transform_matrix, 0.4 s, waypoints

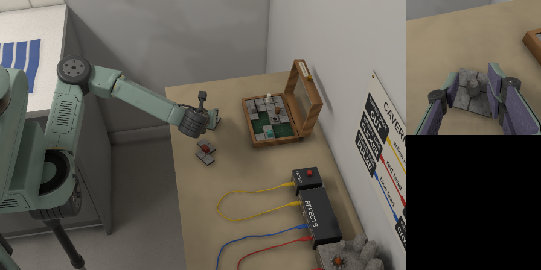R 642 393 844, 22 73 -65, 96 -28 0, 36. Camera 590 -692 1976, 2 66 -75, 99 -9 -6
matrix: 0.183 0.959 0.218 0.642 0.623 -0.284 0.729 0.393 0.761 0.003 -0.649 0.844; gripper: 0.036

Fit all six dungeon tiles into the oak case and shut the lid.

matrix: 0.183 0.959 0.218 0.642 0.624 -0.284 0.728 0.394 0.760 0.003 -0.650 0.838
